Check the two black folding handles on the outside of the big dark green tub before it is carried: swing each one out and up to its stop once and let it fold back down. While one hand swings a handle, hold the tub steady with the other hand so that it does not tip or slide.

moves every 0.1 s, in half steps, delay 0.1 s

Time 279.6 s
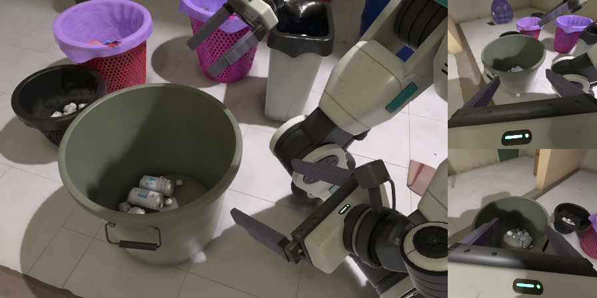C550 R489610410426555461462513592128e553505465 L520615328448554566575491566128e618539297

hold
E509498
E532491
E564482
E596473
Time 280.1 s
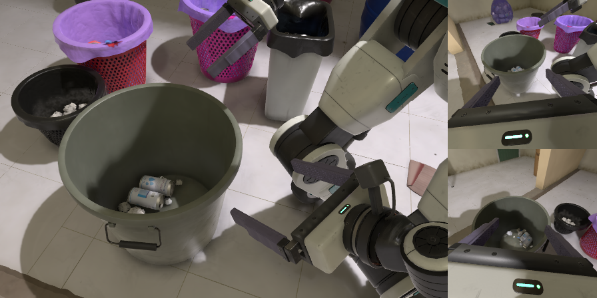C550 R489610410426555461462513592128e553505465 L520615328448554566575491566128e618539297

E622466
E637462
E638461
E626465
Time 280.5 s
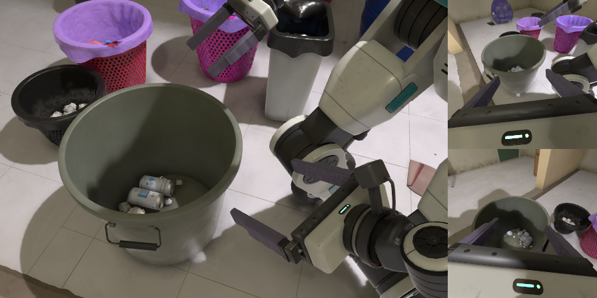C550 R489610410426555461462513592128e553505465 L520615328448554566575491566128e618539297

E602472
E568481
hold
hold
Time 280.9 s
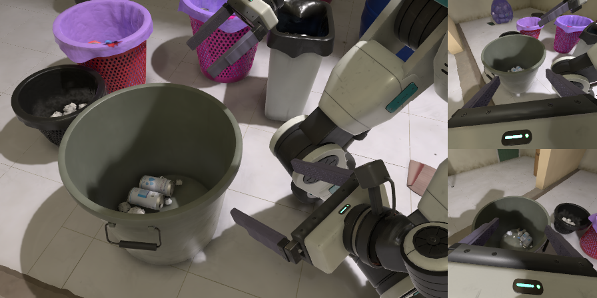C550 R489610410426555461462513592128e553505465 L520615328448554566575491566128e618539297

hold
hold
hold
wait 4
R500498500e499500506 L500498500e506508501
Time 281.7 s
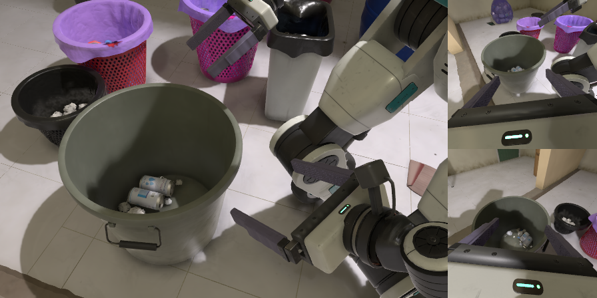C550 R489610410426555461462513592128e553505465 L520615328448554566575491566128e618539297

Re499502508 Le510514501
Re499504510 Le512518501
Re497504510 Le512520499
Re497504512 Le512522499
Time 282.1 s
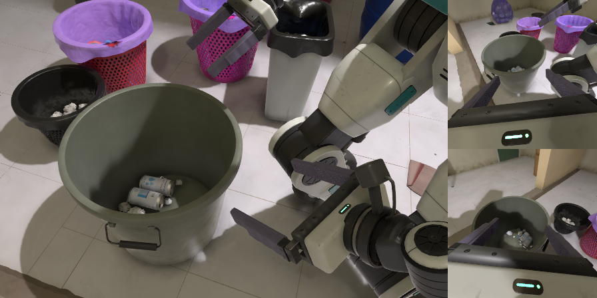C550 R489610410426555461462513592128e552506467 L520615328448554566575491566128e619541297

Re494504513 Le514526502
Re494506513 Le514528502
Re492506515 Le514532500
Re490506515 Le514534500
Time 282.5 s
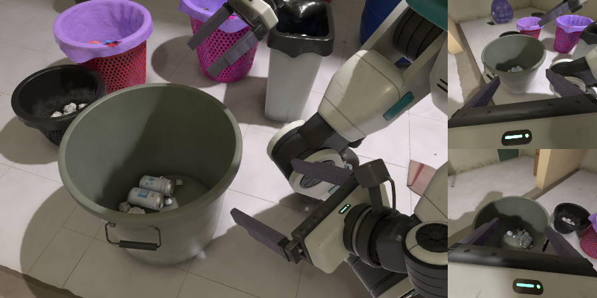C550 R489610410426555461462513592128e551507470 L520615328448554566575492566128e622547297

Re486504515 Le514536500
Re484504514 Le514536500
Re483504512 Le512538501
Re479504512 Le512538501
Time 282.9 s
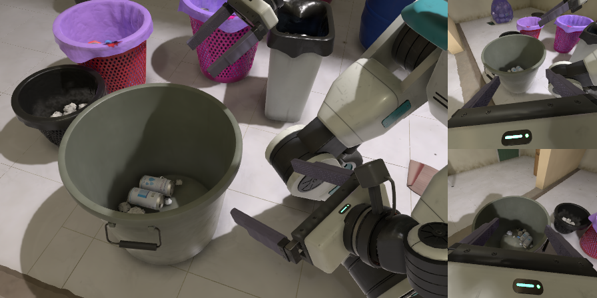C550 R489610410426555461462513592128e549508473 L520615328448554566575492566128e626555297

Re475502509 Le510538499
Re473502507 Le508538499
Re469502507 Le508538501
Re463502504 Le506538501
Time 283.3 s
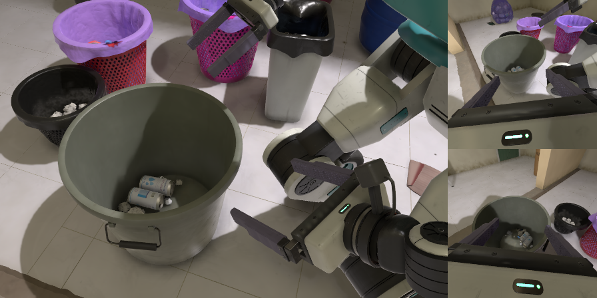C550 R489610410426555461462513592128e543508475 L520615328448554566575492566128e628563298

Re448500498 Le506538499
Re431500490 Le504538498
Re426500482 Le502540500
Re424502475 Le502540500
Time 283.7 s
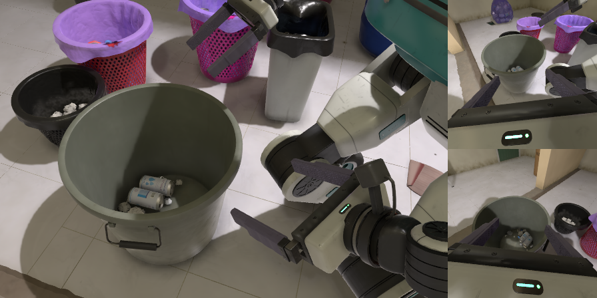C550 R489610410426555461462513592128e531508474 L520615328448554566575492566128e629572298

Re429504472 Le500540498
R498500500e435506469 Le500540498
Re439508467 Le498540500
Re455508471 Le498534500
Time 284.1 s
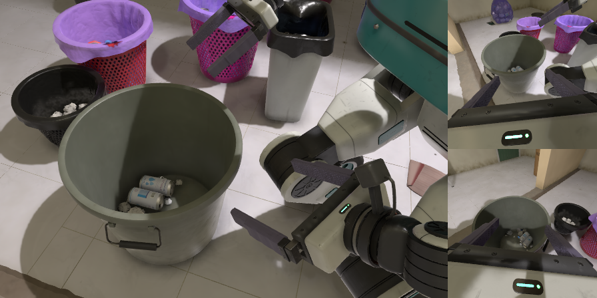C550 R489610410426555461462513592128e515509468 L521615328448554566575492566128e630580297

Re470506479 Le498524500
Re479506486 L500502500e498518500
Re485506488 Le498516500
hold
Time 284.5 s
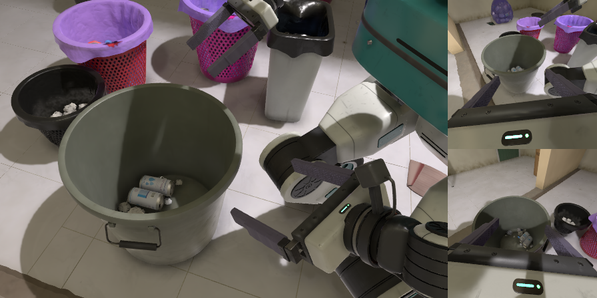C550 R489610410426555461462513592128e506510463 L520615328448554566575492566128e629586297

R500502500e494504495
Re500502500
hold
hold
